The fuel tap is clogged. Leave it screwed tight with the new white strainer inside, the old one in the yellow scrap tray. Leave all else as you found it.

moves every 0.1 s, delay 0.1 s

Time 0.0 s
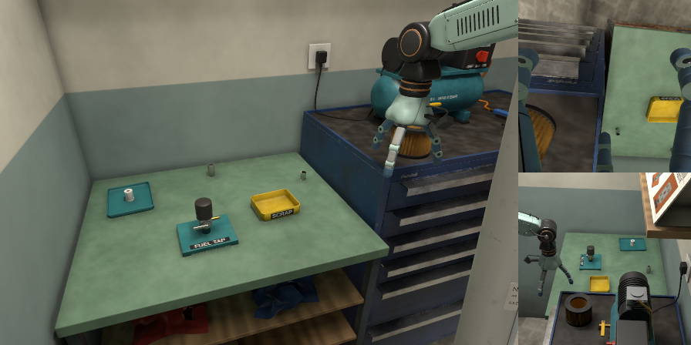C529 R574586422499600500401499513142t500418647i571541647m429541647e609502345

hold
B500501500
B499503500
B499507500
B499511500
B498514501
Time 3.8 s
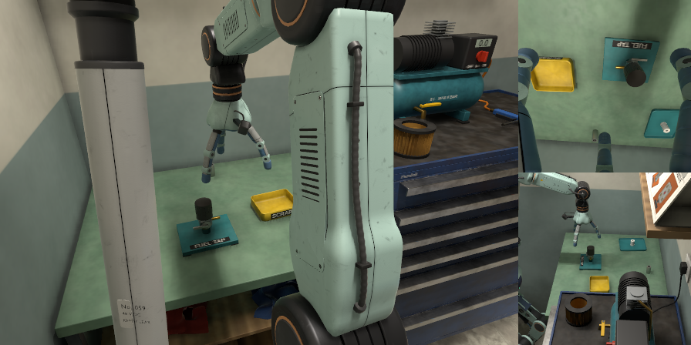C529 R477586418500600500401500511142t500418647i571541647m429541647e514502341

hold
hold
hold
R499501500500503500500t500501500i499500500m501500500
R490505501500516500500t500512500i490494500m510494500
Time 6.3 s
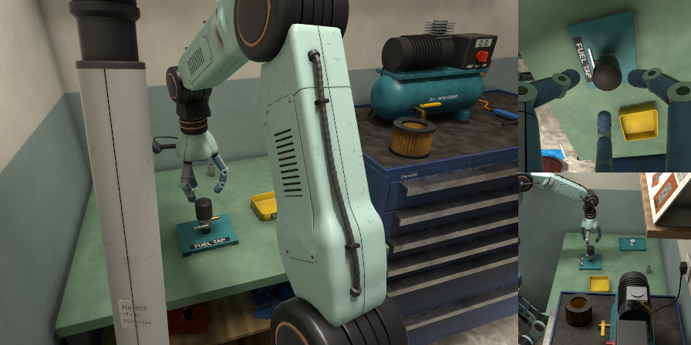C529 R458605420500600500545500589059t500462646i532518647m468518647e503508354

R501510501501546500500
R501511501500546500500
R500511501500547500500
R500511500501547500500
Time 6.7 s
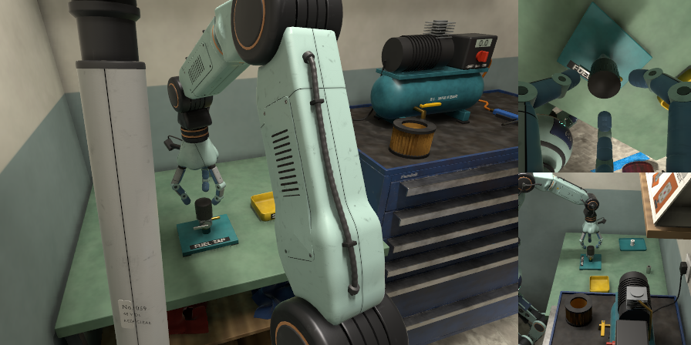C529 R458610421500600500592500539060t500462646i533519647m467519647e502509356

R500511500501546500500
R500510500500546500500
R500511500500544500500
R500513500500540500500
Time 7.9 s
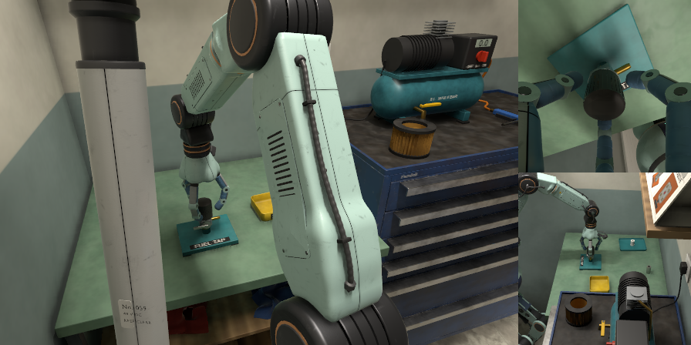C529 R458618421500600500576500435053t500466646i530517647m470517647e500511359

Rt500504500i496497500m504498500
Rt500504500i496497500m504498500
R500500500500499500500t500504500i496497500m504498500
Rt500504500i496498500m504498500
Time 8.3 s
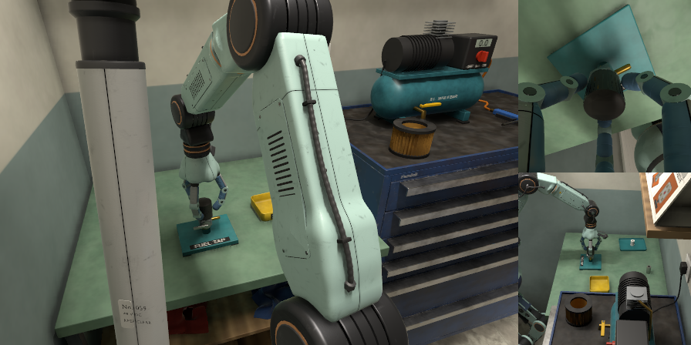C529 R458618421500600500577500436042t500470646i525514647m475514647e500511359

R500500500500497500500t500504500i496498500m504498500
R500500500500488500500t500504500i496498500m502499500
R500500500500477500500t500505498i493496497m507496497
R500500500500463500500t500515494i481488490m520489490
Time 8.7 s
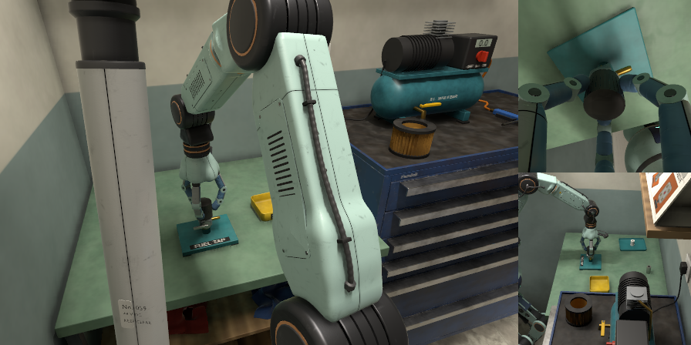C529 R458618421500600500585500447037t500473647i522514647m476513647e500511359

R500500500500453500500t500525488i471480480m532484480
R500499500500449500500t500527486i470476478m536486478
R500499500500448500500i474472478m536491479
R500499500500447500500i476470479m537493479
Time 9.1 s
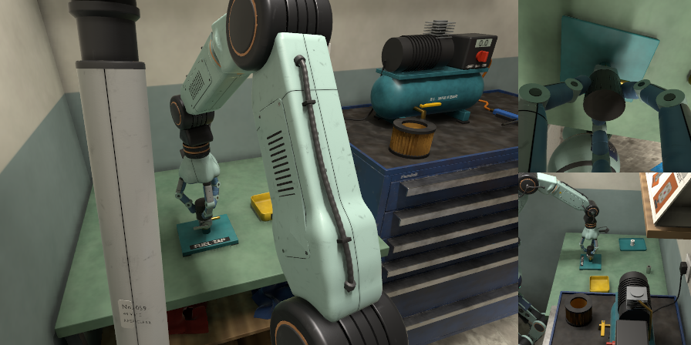C529 R458619421500600500600500504034t500475646i516519646m476506646e500511359

R500499500500447500500i477469479m537493479
R500499501499447500500t500523489i478471481m533494482
R499499501499448500500t500525487i473471478m534491480
R498499501499448501500i471472477
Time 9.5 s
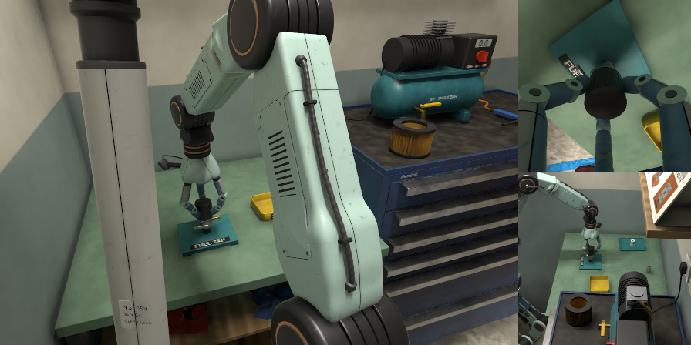C529 R458619420501600500559500581033t500475646i522515646m480510645e500511359

R498499501500447501500
R498499501500447500500i471472477
R498499500499448500500
R497499499499448500500
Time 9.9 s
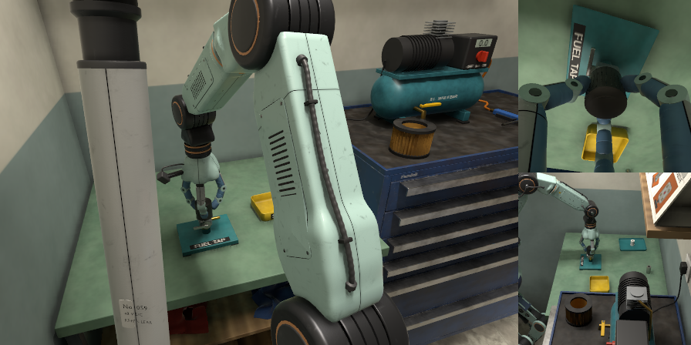C529 R458619421500600501483499598033t500475646i523515646m481510645e501511359

R497499499500448500500
R498499498500448500500i470472477m532491481
R498499498499448499500
R499499497499448499500
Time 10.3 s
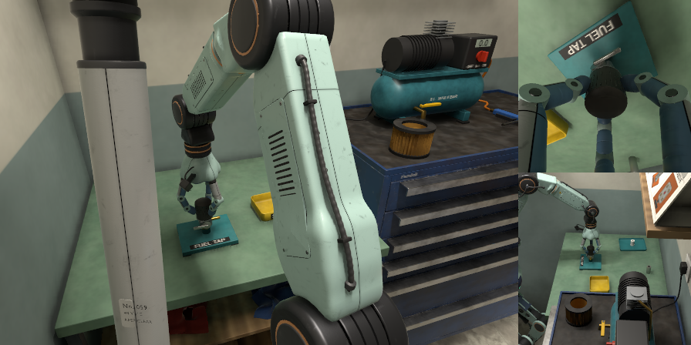C529 R458618421499600501417499556033t500475646i523514646m481511645e501511359

R499499497499449500500
R500499496499448500500
R500499496500447500500
R501499496500447500500m530490482
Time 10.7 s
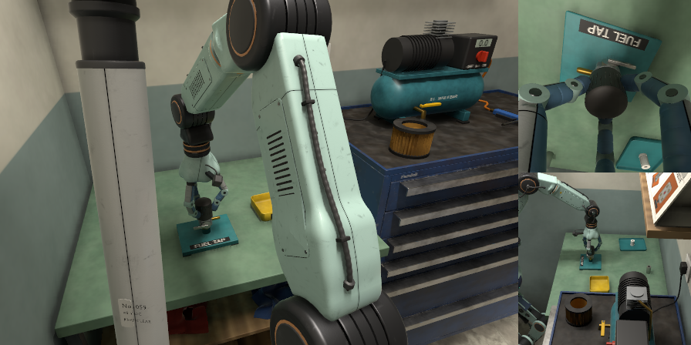C529 R457618421499600500402499481033t500475646i524514646m482512645e500511359

R502499497500447499500
R502499497500448499500
R503499497500448500500
R503499498500448500500
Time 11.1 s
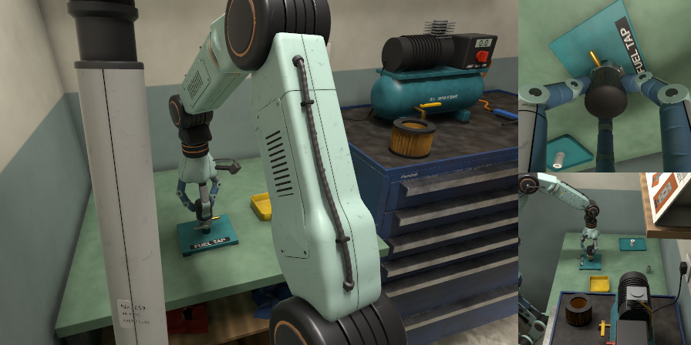C529 R457618421500600500445500416033t500475646i524514646m482512645e500511359

R503499499500448499500
R504499500500448499500t500526486i470472476m529490483
R504499500500451500500
R504499501500470500500
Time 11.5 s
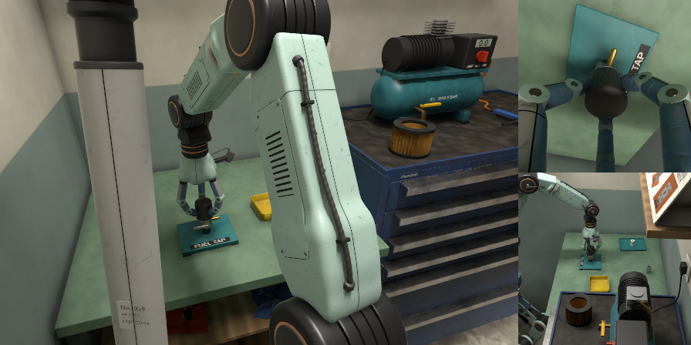C529 R457618420500600500521500402033t500475646i524514646m482512645e500511359

R503499502500490500500
R503499502
Rt500525487m527490484
Rt500520491i473480483m521491489
Rt500507497i491491496m507496497
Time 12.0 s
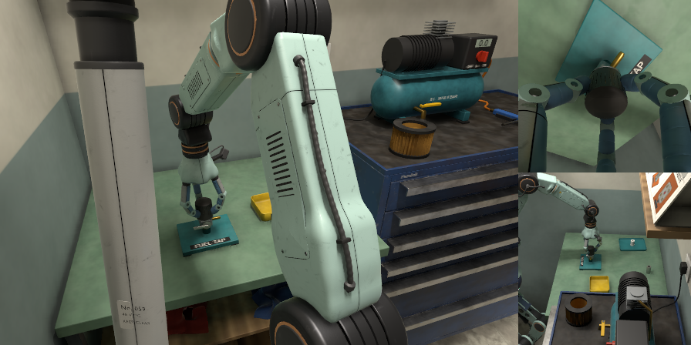C529 R457618420500600500538500408033t500475646i524514646m483514645e500511359

R503499502500502500500t500499500i501500500m499500500
R503499501500507500500t500497500i503501500m497501500
R502499501500514500500t500496500i505502500m497502500
R501500501500527500500
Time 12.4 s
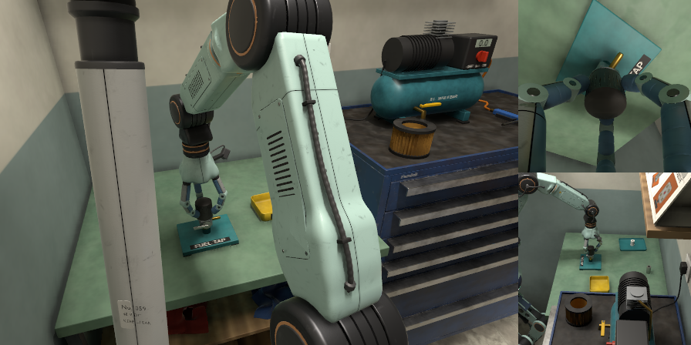C529 R458618420500600500534500406039t500473646i524515647m479515646e500511359

R500500500500538500500i502501500
R500500500500545500500m500499499
R500500500501550499500m497500500
R500500500500552499500
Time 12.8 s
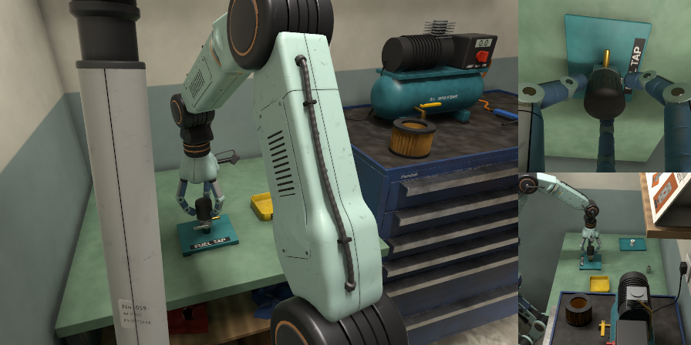C529 R458618421500600500491500400044t500470646i528517647m478516646e501511359

R500500500500552500500t500499500m497500500
R500500500500552500500m497500501
R500500500500552500500
R500500500501552500500t500499501
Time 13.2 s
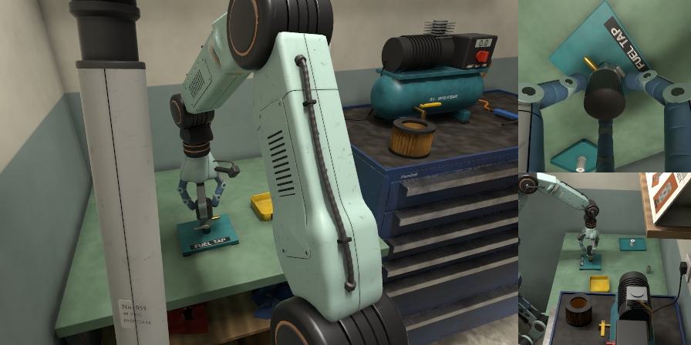C529 R458618421500600500423500436046t500470646i528517647m475516646e500511359

R500500500501552500500m499500500
R500500500500552500500
R500501500500552500500
R500501500500552500500
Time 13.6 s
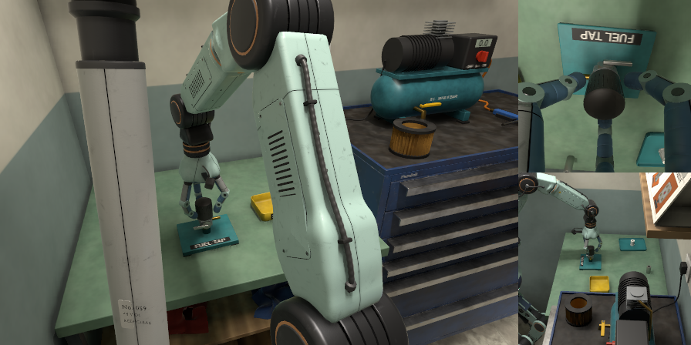C529 R458618421500600500402500521048t500468647i528517647m473516647e501511359

R500500500500552500500
R500500500500552500500
R500500500500552500500
R500500500500552500500
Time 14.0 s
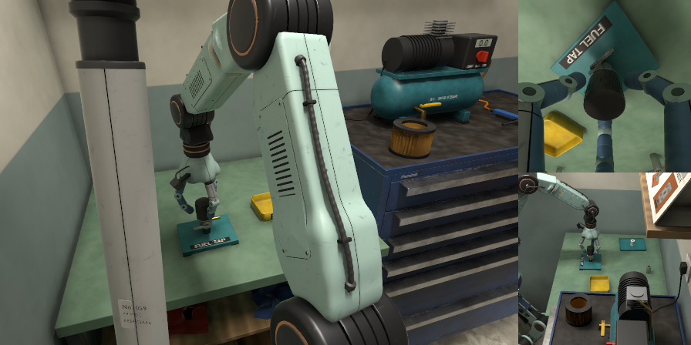C529 R458618421500600500447500584048t500468647i528517647m473516647e500511359

R500500500501552500500
R500500500501552500500
R500500500500552500500
R500500500500552500500
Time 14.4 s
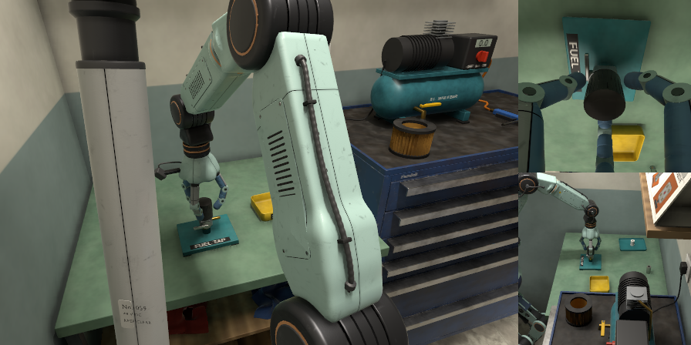C529 R458618421500600500514500599048t500468647i528517647m473516647e501511359

R500500500500551500500
R500500500500552500500
R500500500500549500500
R500500500501530500500
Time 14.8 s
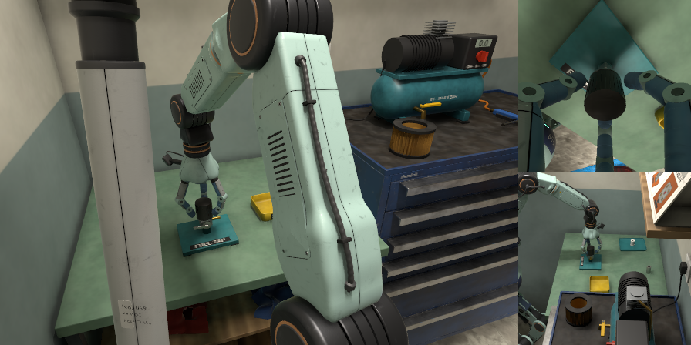C529 R458618421500600500586500551048t500468647i528517647m473516647e500511359

hold
R500500500500501500500
R500500500
Rt500506500i496497500m504497500
